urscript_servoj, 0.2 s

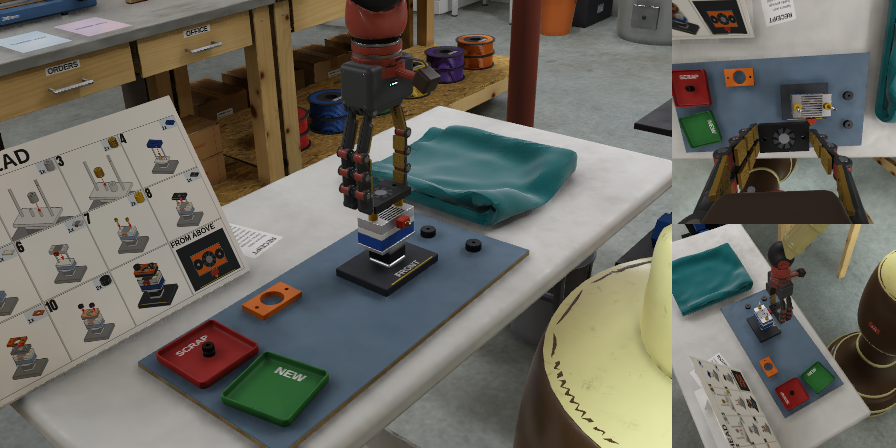R joints 26 15 35 92 1 37 -21, 523 -237 182, 0 1 -100, -11 -99 -1, 77. Torso joints 248. Camera 4 551 631, 53 -70 -47, -81 -58 -6
servoj([0.4569, 0.2691, 0.6154, 1.6037, 0.0214, 0.6521, -0.3605])
rq_move(106)
set_torso([0.248])

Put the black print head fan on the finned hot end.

servoj([0.5013, 0.3402, 0.5806, 1.5141, 0.0115, 0.7002, -0.3953])
rq_move(117)
